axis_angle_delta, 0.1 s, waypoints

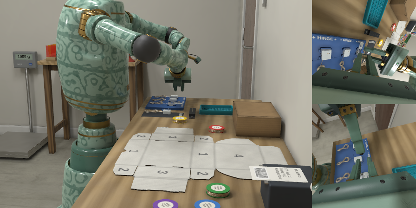R 386 -20 904, 0 71 -71, 100 1 1, 19. L 385 16 930, 3 -70 -71, 8 -71 70, 15. Base. Camera 517 -1730 1252, -13 96 -24, 99 13 0

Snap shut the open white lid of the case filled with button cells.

right position: 0.0 -2.1 0.8; rotation: -0.04 -0.44 0.90 7.8
left position: -0.5 -0.8 -0.7; rotation: 0.08 0.47 0.88 12.4; gripper: 1.0
base: 0.0 0.1 0.0
